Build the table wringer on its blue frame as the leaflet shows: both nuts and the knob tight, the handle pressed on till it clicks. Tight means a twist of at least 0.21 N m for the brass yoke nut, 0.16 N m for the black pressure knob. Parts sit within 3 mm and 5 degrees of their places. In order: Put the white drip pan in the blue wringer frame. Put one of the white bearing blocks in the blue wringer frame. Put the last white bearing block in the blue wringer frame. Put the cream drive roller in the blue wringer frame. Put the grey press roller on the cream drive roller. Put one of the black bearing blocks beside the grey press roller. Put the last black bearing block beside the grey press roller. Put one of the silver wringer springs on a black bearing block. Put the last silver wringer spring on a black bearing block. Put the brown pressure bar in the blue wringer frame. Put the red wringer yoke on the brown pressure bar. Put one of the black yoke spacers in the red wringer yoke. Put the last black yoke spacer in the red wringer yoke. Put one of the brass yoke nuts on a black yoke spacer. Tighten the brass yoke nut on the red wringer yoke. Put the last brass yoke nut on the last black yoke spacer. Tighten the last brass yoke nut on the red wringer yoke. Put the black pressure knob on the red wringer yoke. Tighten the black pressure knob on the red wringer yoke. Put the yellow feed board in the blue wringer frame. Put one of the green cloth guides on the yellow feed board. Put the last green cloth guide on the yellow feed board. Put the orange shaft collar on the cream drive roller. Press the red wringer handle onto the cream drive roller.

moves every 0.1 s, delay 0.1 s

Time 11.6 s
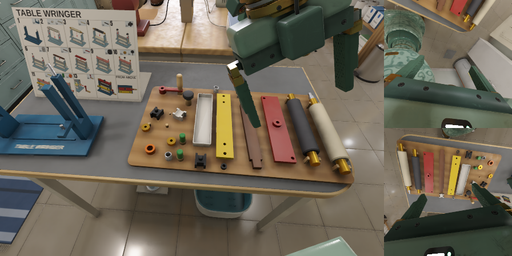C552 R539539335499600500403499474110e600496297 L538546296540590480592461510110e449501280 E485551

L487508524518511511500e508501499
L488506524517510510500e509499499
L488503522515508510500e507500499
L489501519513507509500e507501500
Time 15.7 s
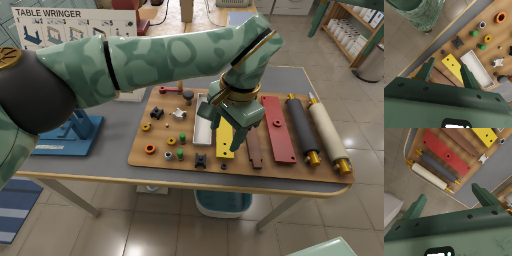C552 R588553356500600500430500571110e617510291 L523592313497600497435500576063e457536288 E485551

R500499499 L507518509503465498500
L507515509502469498500
L506512508502475499500
L504510506502480500500
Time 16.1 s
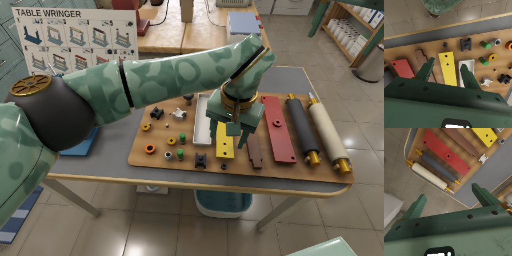C552 R588553356500600500430500571110e617510291 L526599317500600499407500538063e460543287 E485551

L502505503501489500500
L501501500
L500499499501500500500
hold
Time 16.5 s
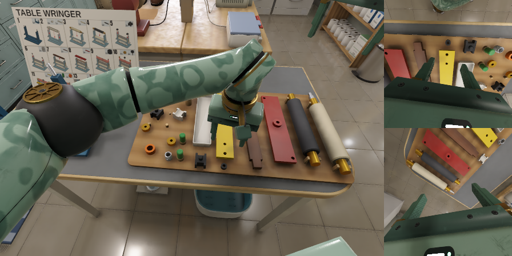C552 R588553356500600500430500571110e617510291 L526601318500600500404500528063e461544287 E485551

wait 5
R500499499
hold
hold
hold
B502499502
B506496505
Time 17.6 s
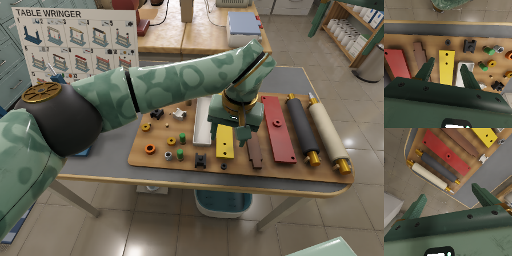C552 R588553356500600500430500571110e617510291 L526600318500600500404499528063e461544287 E485551

B509494509
R500500501 B513492512
L500500500 B516489515
B519488517
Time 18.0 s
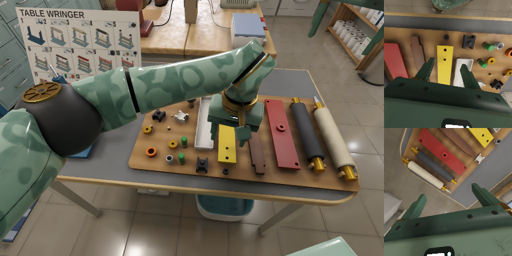C552 R588553356500600500430500571110e617510293 L526600318500600500404499528063e461544288 E485551

B521487519
B522486521
B523485522
B523485521
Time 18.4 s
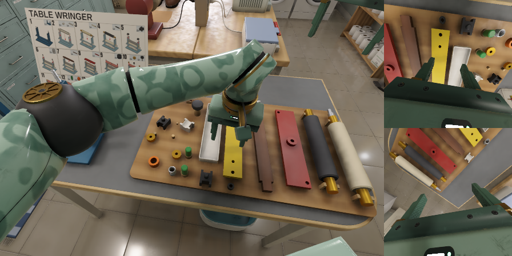C552 R588553356500600500430500571110e616510293 L526601318500600500404499528063e461544288 E485551

B522486520
B521486520
B519488518
B516490515
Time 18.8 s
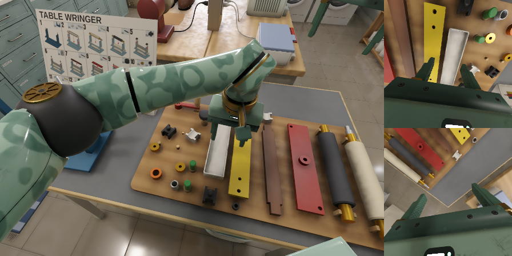C552 R588553356500600500429500571110e616510292 L526601318500600500404500528063e461544287 E485551

B513491512
B510493509
B506496505
hold
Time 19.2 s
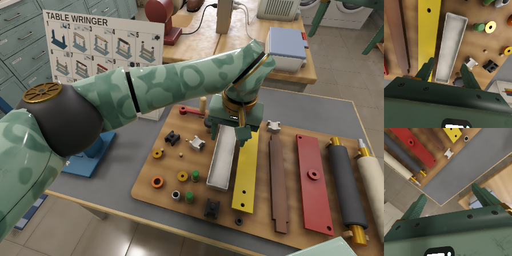C552 R588553356500600500430500571110e616510291 L526601318500600500404500528063e461544286 E485551

hold
hold
hold
hold
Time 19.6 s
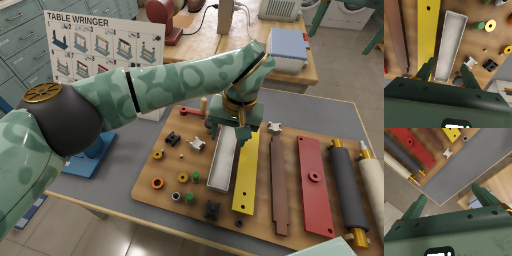C552 R588553356500600500429500571110e617510291 L526601318500600500404499528063e461544287 E485551

E509488
E528464
E549437
E559425
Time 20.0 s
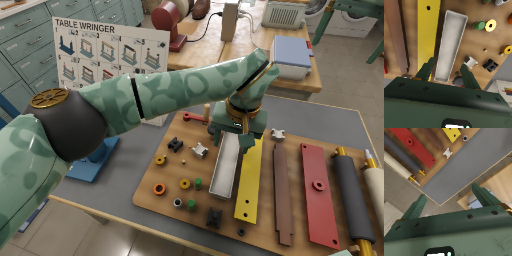C547 R596555349500600500434500575110e621512282 L532602315500600500406499535063e465546288 E489546

E551434
hold
hold
hold
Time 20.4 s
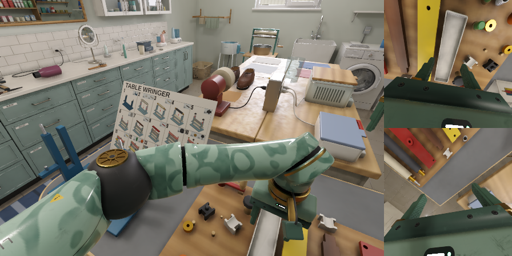C532 R619561325500600500451500587110e629518255 L549609305500600500415499553063e478552292 E500531

hold
hold
hold
hold
L501510500
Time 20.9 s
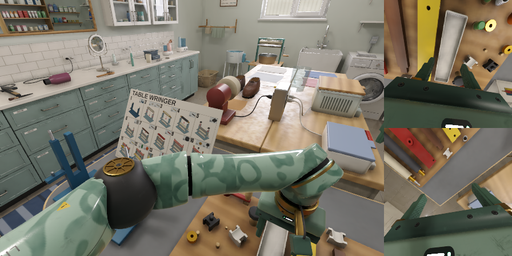C531 R619562324500600500452500588110e629519253 L550609305500600500416499554063e479553292 E501531

L502521501
L501526501
L500527500
L500524500
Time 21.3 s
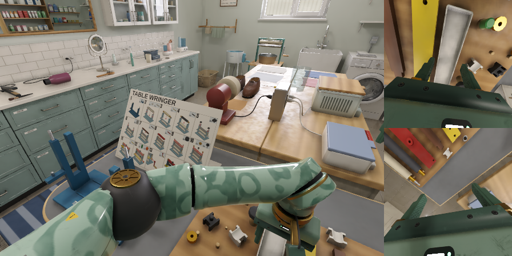C531 R619562324500600500452500588110e629519253 L551620305499600500416499554063e480559290 E501531

L500518499
L500514499
L500510500
L500505499
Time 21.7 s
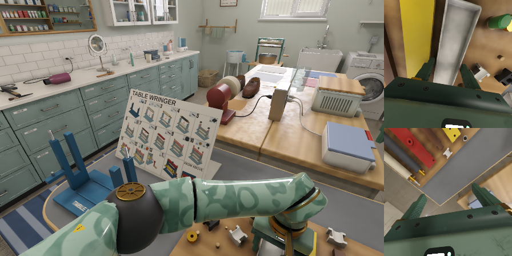C531 R619561324500600500452500588110e629519253 L551627305500600500416500554063e481563289 E501531

hold
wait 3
L500499500
L500499501
hold
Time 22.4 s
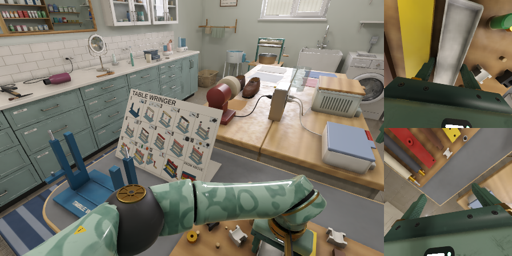C531 R619562324500600500452500588110e629519253 L551627305500600500416500554063e481563289 E501531

hold
hold
L500499500500500500460
L499499500500500500460
L499500499500500500460
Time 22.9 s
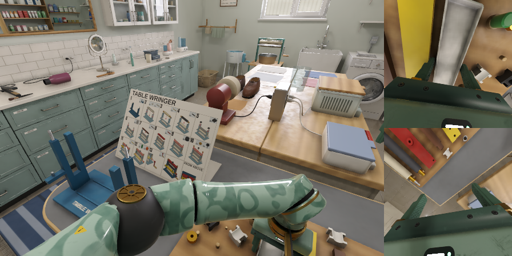C531 R619562324500600500452500588110e629519253 L551627306500600500416500553055e481563289 E501531

L500500499500500500490
L500500499500500500490
L500500499500500500490
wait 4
L500484500
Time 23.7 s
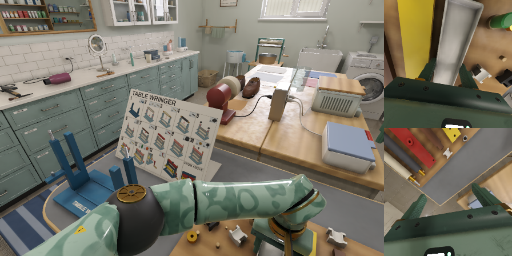C531 R619562324500600500452500588110e629519253 L551627305500600500416500553055e481563289 E501531

L499467500
L498455500
L497449501
L494447501
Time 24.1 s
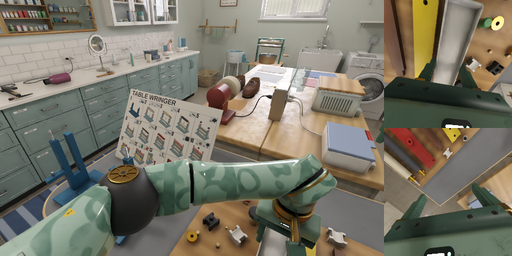C531 R619561324500600500452500588110e629519253 L550609306500600501416500553055e479552292 E501531

L489448502e489471506
L482450503500499500500e483473508
L476453504500497500500e477473509
L470459506502491499500
